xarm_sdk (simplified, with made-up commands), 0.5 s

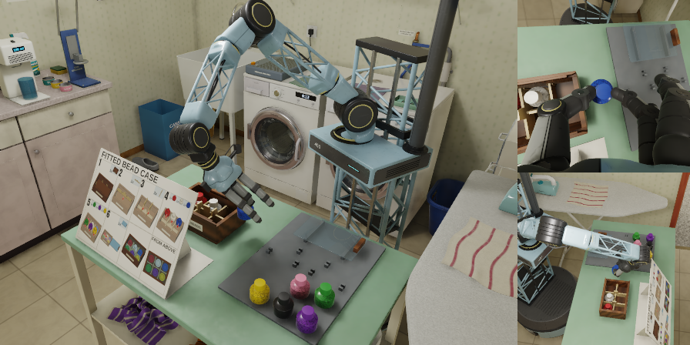R 606 127 965, -53 7 -84, -14 98 17, 24, tips 0 -25 176, 30 95 177, 0 23 178, -30 95 176. Camera 1099 1036 1670, -45 -74 -51, -86 51 1
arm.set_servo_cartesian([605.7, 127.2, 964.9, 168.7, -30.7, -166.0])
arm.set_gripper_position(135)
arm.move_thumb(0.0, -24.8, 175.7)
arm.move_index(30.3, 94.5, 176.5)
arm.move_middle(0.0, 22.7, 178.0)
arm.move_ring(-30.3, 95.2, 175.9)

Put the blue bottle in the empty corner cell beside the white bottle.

arm.set_servo_cartesian([619.9, 49.3, 975.2, 168.8, -31.7, -185.9])
arm.set_gripper_position(54)
arm.move_thumb(0.0, -17.0, 173.1)
arm.move_index(30.3, 94.7, 176.2)
arm.move_middle(0.0, 11.1, 174.2)
arm.move_ring(-30.3, 95.4, 175.8)
